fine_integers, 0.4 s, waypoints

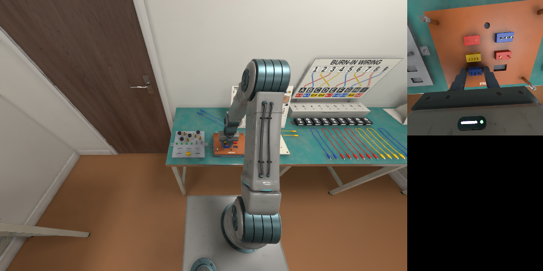R 496 -3 858, 0 0 -100, -1 -100 0, 40. Base. Camera 0 149 1571, 63 -1 -78, -1 -100 0
49613,-346,85782,31391,-122,-37,3972,0,0,0

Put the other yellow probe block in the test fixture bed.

49629,-238,87011,31394,-123,-25,3982,0,1,2
